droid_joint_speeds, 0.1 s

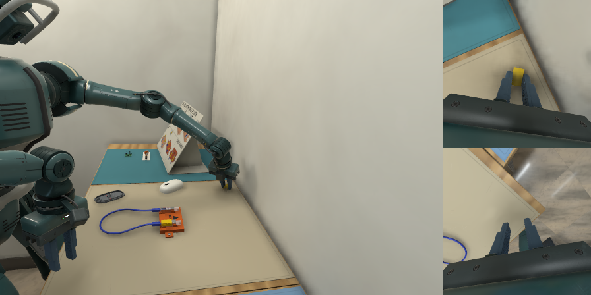R joints 92 63 -109 132 -101 76 88, 327 -228 91, 1 1 -100, -31 -95 -1, 28. L joints 83 23 -119 43 -100 66 100, 634 365 16, 14 43 -89, 94 -34 -1, 19. Torso joints 398. Base. Camera 666 -695 508, -6 95 -30, 99 8 7

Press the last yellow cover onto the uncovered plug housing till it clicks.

[0.00, 0.00, 0.00, 0.00, 0.00, 0.00, 0.00, 0.75, 0.00, 0.00, 0.00, 0.00, 0.00, 0.00, 0.00, 1.00, 0.000, 0.000, 0.000, 0.00]
